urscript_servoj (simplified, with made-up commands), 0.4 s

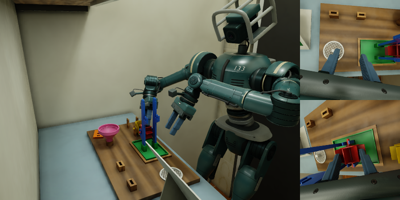R joints 43 51 -41 122 -117 80 67, 463 -172 137, 40 35 -85, -14 -89 -43, 42. L joints 89 29 -85 114 -116 81 65, 476 30 194, 47 -18 -87, -35 -94 1, 46. Torso joints 428. Base. Camera 995 648 588, -53 -78 -32, -83 56 0
right: servoj([0.7472, 0.8942, -0.7144, 2.1225, -2.0422, 1.3969, 1.1682])
right: rq_move(159)
left: servoj([1.5579, 0.5081, -1.4841, 1.9819, -2.0171, 1.4166, 1.1406])
left: rq_move(148)
set_torso([0.428])
set_base([0.000, 0.000, 0.0000])

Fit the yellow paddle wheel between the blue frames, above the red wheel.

right: servoj([0.7689, 0.9730, -0.6393, 2.1679, -1.9226, 1.4268, 1.1524])
right: rq_move(98)
left: servoj([1.5509, 0.4254, -1.4674, 2.0045, -2.0159, 1.4562, 1.2674])
set_base([0.000, 0.000, -0.0001])
